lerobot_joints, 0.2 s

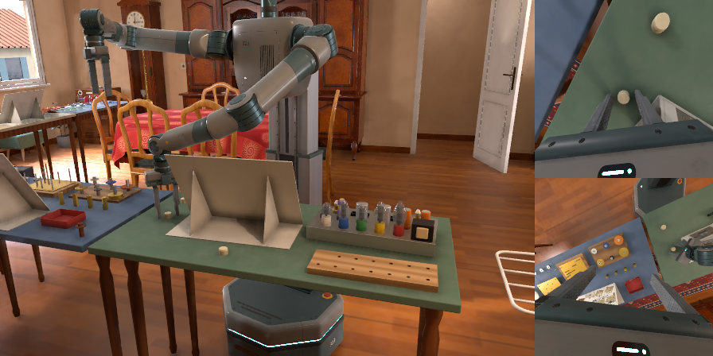R joints 106 71 -94 108 -81 99 -127, 519 -462 1236, 0 0 -100, 26 97 0, 128. L joints 63 -4 -102 68 67 -72 137, 537 -129 815, -1 0 -100, -85 53 1, 52. Torso joints 880. Base. Camera 1523 1029 1394, -78 -56 -29, -58 81 -2
{"right_j1.pos": 106.4, "right_j2.pos": 71.4, "right_j3.pos": -94.3, "right_j4.pos": 108.4, "right_j5.pos": -81.4, "right_j6.pos": 99.1, "right_j7.pos": -127.4, "right_grip.pos": 100, "left_j1.pos": 62.6, "left_j2.pos": -4.1, "left_j3.pos": -102.0, "left_j4.pos": 68.0, "left_j5.pos": 67.4, "left_j6.pos": -71.8, "left_j7.pos": 136.6, "left_grip.pos": 41, "t1.pos": 880.1, "forward.pos": 0.0, "left.pos": 0.0, "turn_left.pos": 0.0}

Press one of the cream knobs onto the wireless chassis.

{"right_j1.pos": 106.4, "right_j2.pos": 71.4, "right_j3.pos": -94.3, "right_j4.pos": 108.4, "right_j5.pos": -81.4, "right_j6.pos": 99.1, "right_j7.pos": -127.4, "right_grip.pos": 100, "left_j1.pos": 62.5, "left_j2.pos": -4.0, "left_j3.pos": -102.0, "left_j4.pos": 68.0, "left_j5.pos": 67.3, "left_j6.pos": -71.6, "left_j7.pos": 136.7, "left_grip.pos": 41, "t1.pos": 880.1, "forward.pos": 0.0, "left.pos": 0.0, "turn_left.pos": 0.0}
